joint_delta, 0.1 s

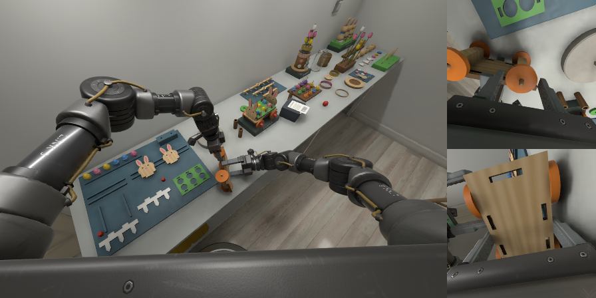R joints 48 23 -93 58 -12 51 -53, 503 -27 71, -8 98 -17, 2 -17 -99, 99. L joints 84 3 -111 71 -57 4 75, 561 4 130, 2 -21 -98, 100 8 0, 65. Torso joints 815. Base. Camera 124 -3 751, 59 -2 -81, -3 -100 0

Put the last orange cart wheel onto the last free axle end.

R500503500506501496499490 B500500500
